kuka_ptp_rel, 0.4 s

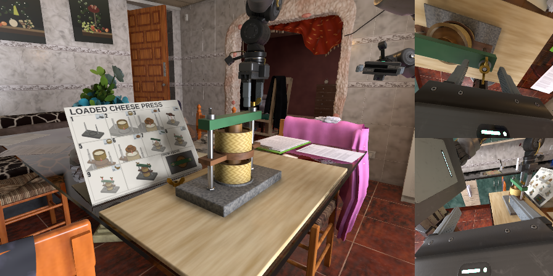R joints 42 43 -28 125 -58 39 -119, 360 -98 371, -35 93 -10, 93 36 10, 110. L joints 124 44 -129 112 -69 17 -6, 488 353 271, 0 1 -100, 37 -93 -1, 66. Torso joints 777. Base. Camera -129 855 337, 86 -46 -23, -48 -88 -1

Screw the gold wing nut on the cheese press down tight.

R: PTP_REL {A1 -0.11, A2 0.13, A3 0.00, A4 -0.18, A5 -0.02, A6 0.21, A7 -0.27}
L: PTP_REL {A1 1.94, A2 4.03, A3 0.25, A4 6.01, A5 -1.60, A6 -1.33, A7 7.58}
